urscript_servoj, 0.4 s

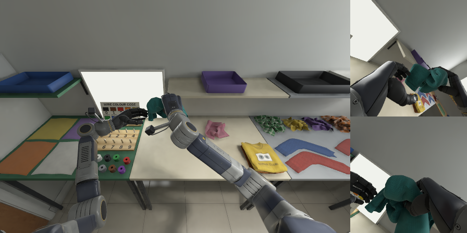R joints 10 49 -59 100 -17 -59 52, 604 48 1201, 74 20 -64, 62 17 77, 9, tips 18 41 122, 20 65 126, 4 65 125, -13 59 122, -28 60 109. L joints 24 36 -5 70 89 -79 16, 585 157 1147, -10 -99 -1, -99 10 0, 58, tips 15 -10 125, 21 -83 125, 4 -83 125, -12 -83 122, -27 -82 111. Torso joints 671. Base. Head 0 40. Camera 120 1 1542, 77 0 -64, 0 -100 0
servoj([0.1778, 0.8545, -1.0257, 1.7490, -0.3016, -1.0287, 0.9094]) # right
rq_move(231) # right
set_thumb([0.018, 0.041, 0.122]) # right
set_index([0.020, 0.065, 0.126]) # right
set_middle([0.004, 0.065, 0.125]) # right
set_ring([-0.013, 0.059, 0.122]) # right
set_little([-0.028, 0.060, 0.109]) # right
servoj([0.4274, 0.6233, -0.0803, 1.2239, 1.5571, -1.3875, 0.2713]) # left
rq_move(102) # left
set_thumb([0.015, -0.010, 0.125]) # left
set_index([0.021, -0.083, 0.125]) # left
set_middle([0.004, -0.083, 0.125]) # left
set_ring([-0.012, -0.083, 0.122]) # left
set_little([-0.027, -0.082, 0.111]) # left
set_torso([0.671])
set_base([0.000, 0.000, 0.0000])
set_head([0.0017, 0.6968])

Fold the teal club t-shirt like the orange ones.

servoj([0.1781, 0.8530, -1.0264, 1.7492, -0.3061, -1.0262, 0.9110]) # right
rq_move(255) # right
set_thumb([0.020, 0.070, 0.106]) # right
set_index([0.020, 0.042, 0.117]) # right
set_middle([0.005, 0.053, 0.121]) # right
set_ring([-0.013, 0.057, 0.121]) # right
servoj([0.3752, 0.5928, -0.0888, 1.2627, 1.5480, -1.3266, 0.2876]) # left
rq_move(101) # left
set_middle([0.004, -0.084, 0.125]) # left
set_ring([-0.012, -0.084, 0.122]) # left
set_little([-0.028, -0.086, 0.109]) # left
set_base([0.000, 0.000, -0.0001])
